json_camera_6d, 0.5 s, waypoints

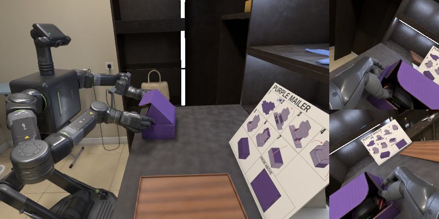R -62 47 901, 68 12 73, 69 25 -68, 1, tips 16 33 125, 16 53 126, 6 45 65, -10 42 59, -22 41 53. L -47 -34 1100, 57 65 -50, -79 27 -56, 45, tips 15 -6 125, 15 -88 125, 6 -43 74, -10 -41 66, -21 -39 59. Base. Camera 484, -4 -92 -39
{"right": {"position": [-0.062, 0.047, 0.901], "rotation": [0.266, -0.960, -0.087, 0.686, 0.252, -0.683], "gripper": 0.001, "thumb": [0.016, 0.033, 0.125], "index": [0.016, 0.053, 0.126], "middle": [0.006, 0.045, 0.065], "ring": [-0.010, 0.042, 0.059], "little": [-0.022, 0.041, 0.053]}, "left": {"position": [-0.047, -0.034, 1.100], "rotation": [0.226, -0.715, -0.661, -0.787, 0.266, -0.556], "gripper": 0.045, "thumb": [0.015, -0.006, 0.125], "index": [0.015, -0.088, 0.125], "middle": [0.006, -0.043, 0.074], "ring": [-0.010, -0.041, 0.066], "little": [-0.021, -0.039, 0.059]}, "base": [0.000, 0.000, 0.000]}

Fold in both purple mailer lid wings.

{"right": {"position": [-0.061, 0.049, 0.903], "rotation": [0.271, -0.959, -0.081, 0.692, 0.253, -0.676], "gripper": 0.000, "thumb": [0.017, 0.044, 0.122], "index": [0.017, 0.048, 0.124], "middle": [0.006, 0.045, 0.065], "ring": [-0.010, 0.042, 0.059], "little": [-0.021, 0.041, 0.053]}, "left": {"position": [-0.082, -0.043, 1.122], "rotation": [0.225, -0.709, -0.668, -0.795, 0.262, -0.547], "gripper": 0.046, "thumb": [0.015, -0.006, 0.125], "index": [0.015, -0.089, 0.125], "middle": [0.006, -0.043, 0.074], "ring": [-0.010, -0.041, 0.065], "little": [-0.021, -0.039, 0.060]}, "base": [0.000, 0.000, 0.000]}
